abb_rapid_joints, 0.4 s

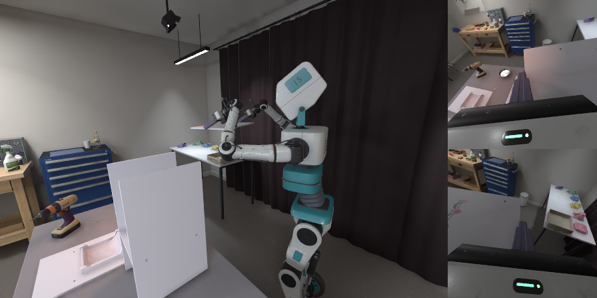R joints 101 48 -59 104 55 -92 -132, 610 -271 583, 86 -8 -50, -7 -100 4, 0. L joints 88 24 -42 101 35 -106 -136, 619 163 581, 87 3 -50, 2 -100 -3, 0. Torso joints 401. Base. Camera -140 1127 703, 53 -82 -22, -84 -54 -3
T_ROB_R: MoveAbsJ [100.8,48.1,-59.4,104.2,55.2,-92.1,-132.0], vmax, fine, tool0;
T_ROB_R: g_MoveTo 0.0;
T_ROB_L: MoveAbsJ [88.1,23.5,-42.1,100.6,35.2,-106.2,-136.5], vmax, fine, tool0;
T_ROB_L: g_MoveTo 0.0;
Set_torso [400.7];
Set_base [0.0,0.0,0.0];

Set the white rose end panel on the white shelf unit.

T_ROB_R: MoveAbsJ [100.5,47.5,-58.5,105.1,56.9,-89.8,-131.6], vmax, fine, tool0;
T_ROB_L: MoveAbsJ [87.7,22.5,-41.3,101.4,36.8,-104.3,-136.2], vmax, fine, tool0;
Set_base [9.6,0.1,2.6];
